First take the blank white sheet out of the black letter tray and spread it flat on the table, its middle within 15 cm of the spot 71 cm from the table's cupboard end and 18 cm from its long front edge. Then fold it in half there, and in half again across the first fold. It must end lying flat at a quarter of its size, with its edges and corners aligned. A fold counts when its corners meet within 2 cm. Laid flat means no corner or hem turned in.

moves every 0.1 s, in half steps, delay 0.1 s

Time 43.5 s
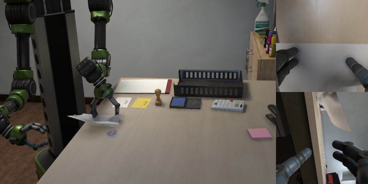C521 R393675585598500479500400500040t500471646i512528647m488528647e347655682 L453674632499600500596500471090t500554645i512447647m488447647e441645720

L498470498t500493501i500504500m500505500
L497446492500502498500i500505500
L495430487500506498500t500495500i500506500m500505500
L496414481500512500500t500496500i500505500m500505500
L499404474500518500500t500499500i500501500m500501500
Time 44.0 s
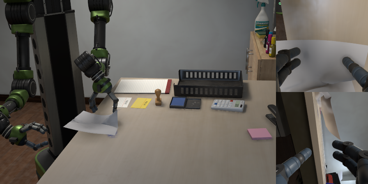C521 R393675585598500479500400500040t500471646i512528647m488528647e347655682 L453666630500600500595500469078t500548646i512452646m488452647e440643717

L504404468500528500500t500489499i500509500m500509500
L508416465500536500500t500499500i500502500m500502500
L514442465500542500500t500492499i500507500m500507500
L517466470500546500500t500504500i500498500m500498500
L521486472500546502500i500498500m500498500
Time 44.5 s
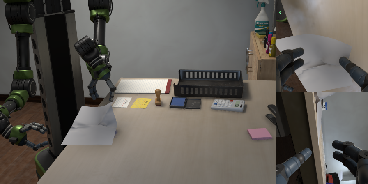C521 R393675585598500479500400500040t500471646i512528647m488528647e347655683 L454649623500600501585500447065t500540645i512459646m488459647e441636708

L521494474500548502500
L521500476498548502500
L521500476498548500500
L521500478498546500500
L521498478500544500500
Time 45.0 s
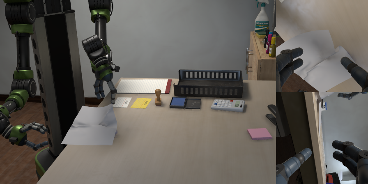C521 R393675585598500479500400500040t500471646i512528647m488528647e347655683 L458648617500600501561501421072t500545645i512456646m488456647e445634706

L518498480500540502500
L516498482498536502500
L513500487498528502500
L509500491498522500500
L507498495500514500500
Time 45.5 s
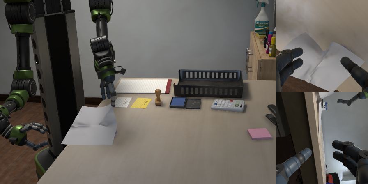C521 R393675585598500479500400500040t500471646i512528647m488528647e347655683 L462648613500600501537501407072t500545645i512456646m488456647e448633705

L504498498
hold
hold
hold
L490522501t500508500i500492500m500492500
L478546498500502500500t500517500i500483500m500483500
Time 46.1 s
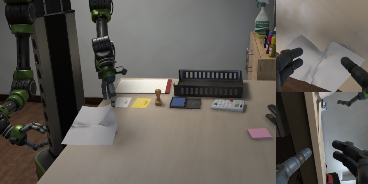C521 R393675585598500479500400500040t500471646i512528647m488528647e347655683 L462648612500600501533501406072t500545645i512456646m488456647e449632704

L472570495t500523500i500477500m500477500
L475580493500504500500t500520501i500478500m500477500
L480584496
L488582499t500507499m500494499
L494572501i500498500
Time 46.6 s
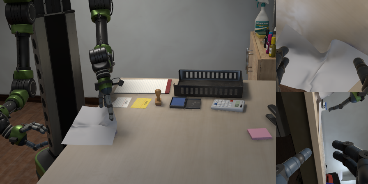C521 R393675585598500479500400500040t500471646i512528647m488528647e347655683 L458662611500600502532502405126t500572646i512428647m488427647e447636708

L496560502t500502499
L498546502
L498534502
L500520502
hold
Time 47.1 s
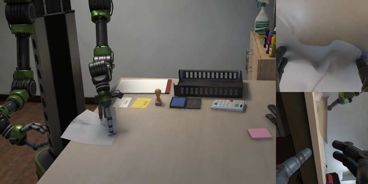C521 R393675585598500479500400500040t500471646i512528647m488528647e347655683 L457675610500600502531501405126t500575645i512426647m488426646e446638710

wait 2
Li500501500
hold
Lt500499501m500500501
hold
Li500502501
hold
Lm500501500
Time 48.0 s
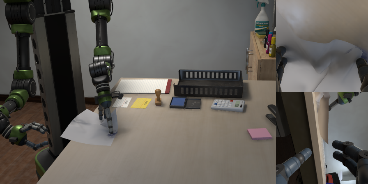C521 R392675585598500479500400500040t500471646i512528647m488528647e347655682 L456675610500600500531500405126t500576645i512426646m488426647e446638711

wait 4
L495508508
L489508509
L483508510t500498501
L481506512m500501500
L485494510
L491478507t500496502
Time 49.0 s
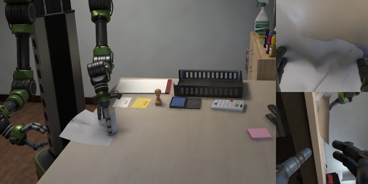C521 R393675585598500479500400500040t500471646i512528647m488528647e347655682 L455675611500600501531501405126t500577645i512426647m488426646e445639711

L497458506
L500436502t500498500
L500420504t500501499i500499500m500499500
L500406502500498500500
L502396504500494500500
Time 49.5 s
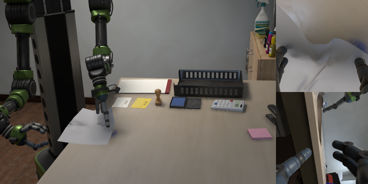C521 R393675585598500479500400500040t500471646i512528647m488528647e347655683 L453666611500600501531501405126t500573646i512426647m488426647e445637710

L503396508500486500500
L505418513500472500500
L504450517500458500500
L504478519500450500500
L506492521500446500500
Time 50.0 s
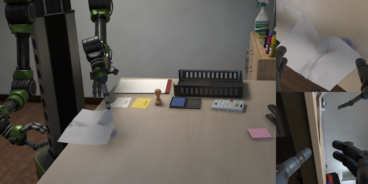C521 R393675585598500479500400500040t500471646i512528647m488528647e347655683 L454647613500600501545501410126t500575646i512426647m488426647e444633704

L506496521500446500500
L506498521500446498500
L504498521500446498500
L506500521500446498500
L506498521500446500500
